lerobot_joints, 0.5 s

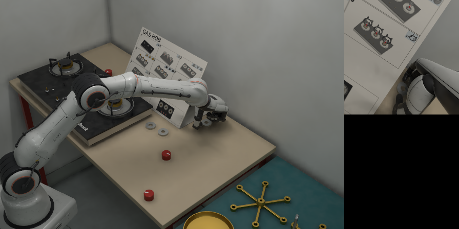R joints 31 43 70 17 40 -43, 770 -331 1, 3 12 -99, 96 -26 0, 28, tips 23 32 155, 23 101 157, 9 62 105, -14 57 94, -31 56 84. Torso joints 367. Base. Camera -591 -940 1187, 69 39 -61, 49 -87 0
{"j1.pos": 31.4, "j2.pos": 43.4, "j3.pos": 70.3, "j4.pos": 17.2, "j5.pos": 40.1, "j6.pos": -42.6, "grip.pos": 21, "thumb_x.pos": 23.0, "thumb_y.pos": 32.3, "thumb_z.pos": 155.0, "index_x.pos": 23.2, "index_y.pos": 101.2, "index_z.pos": 156.7, "middle_x.pos": 8.6, "middle_y.pos": 62.2, "middle_z.pos": 105.1, "ring_x.pos": -13.7, "ring_y.pos": 57.0, "ring_z.pos": 94.2, "little_x.pos": -30.5, "little_y.pos": 55.8, "little_z.pos": 84.4, "t1.pos": 366.9, "forward.pos": 0.0, "left.pos": 0.0, "turn_left.pos": 0.0}

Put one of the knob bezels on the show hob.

{"j1.pos": 31.4, "j2.pos": 43.4, "j3.pos": 70.3, "j4.pos": 17.2, "j5.pos": 40.1, "j6.pos": -42.6, "grip.pos": 14, "thumb_x.pos": 23.9, "thumb_y.pos": 38.6, "thumb_z.pos": 154.7, "index_x.pos": 24.2, "index_y.pos": 93.0, "index_z.pos": 156.5, "middle_x.pos": 8.7, "middle_y.pos": 62.1, "middle_z.pos": 103.6, "ring_x.pos": -13.7, "ring_y.pos": 57.5, "ring_z.pos": 92.2, "little_x.pos": -29.9, "little_y.pos": 55.8, "little_z.pos": 83.5, "t1.pos": 366.9, "forward.pos": -0.1, "left.pos": -0.2, "turn_left.pos": 0.0}
